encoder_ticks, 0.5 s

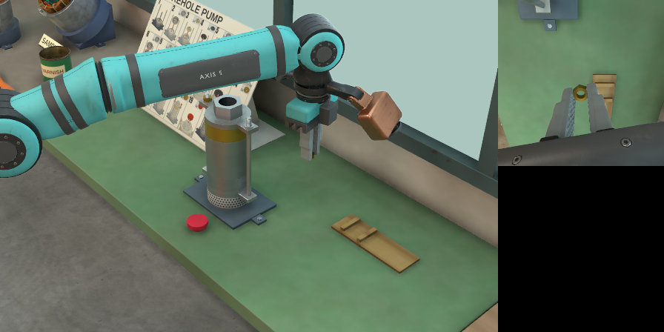R joints 22 33 52 0 95 51, 905 -337 980, 0 -1 -100, 96 29 0, 16. Camera 85 -1229 1779, 50 66 -57, 80 -60 0
2295,2423,2636,2044,3127,2632,16

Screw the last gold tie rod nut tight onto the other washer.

2252,2324,2699,2045,3167,2561,10
